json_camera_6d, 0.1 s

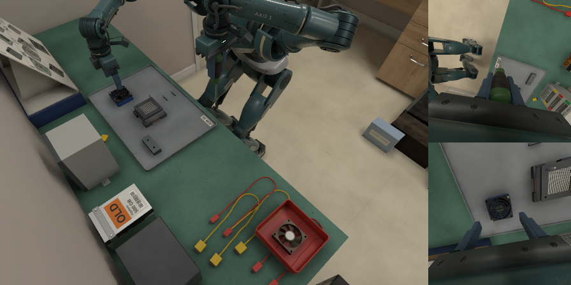R -378 -235 995, 1 58 81, 65 62 -45, 82. L 6 -210 771, -1 57 82, -70 58 -41, 29. Base. Camera 778, -1 -58 -82
{"right": {"position": [-0.378, -0.235, 0.995], "rotation": [0.762, -0.531, 0.371, 0.647, 0.617, -0.447], "gripper": 0.082}, "left": {"position": [0.006, -0.210, 0.771], "rotation": [0.714, 0.578, -0.396, -0.700, 0.583, -0.412], "gripper": 0.029}, "base": [0.000, 0.000, 0.000]}

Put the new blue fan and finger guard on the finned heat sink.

{"right": {"position": [-0.377, -0.226, 1.009], "rotation": [0.762, -0.531, 0.371, 0.647, 0.618, -0.447], "gripper": 0.082}, "left": {"position": [0.006, -0.210, 0.770], "rotation": [0.714, 0.578, -0.396, -0.700, 0.583, -0.412], "gripper": 0.000}, "base": [0.000, 0.000, 0.000]}
